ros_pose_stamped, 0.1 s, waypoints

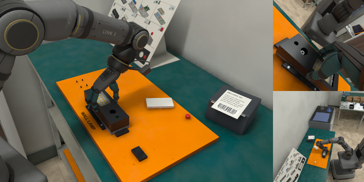R 401 -86 55, 1 1 -100, -94 34 -1, 52, tips 12 4 105, 17 68 105, 3 69 105. Camera 11 -481 499, 66 48 -58, 60 -80 3
pose: {position: {x: 0.4012, y: -0.0856, z: 0.0552}, orientation: {x: -0.573, y: 0.820, z: 0.003, w: 0.009}}
gripper: {position: 0.0515}
thumb: {thumb_x: 0.0118, thumb_y: 0.0043, thumb_z: 0.1045}
index: {index_x: 0.0171, index_y: 0.0681, index_z: 0.1052}
middle: {middle_x: 0.0030, middle_y: 0.0687, middle_z: 0.1047}

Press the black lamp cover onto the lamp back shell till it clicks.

pose: {position: {x: 0.4011, y: -0.0853, z: 0.0438}, orientation: {x: -0.573, y: 0.820, z: 0.005, w: 0.007}}
gripper: {position: 0.0368}
thumb: {thumb_x: 0.0152, thumb_y: 0.0472, thumb_z: 0.0935}
index: {index_x: 0.0168, index_y: 0.0405, index_z: 0.0983}
middle: {middle_x: 0.0034, middle_y: 0.0547, middle_z: 0.1019}
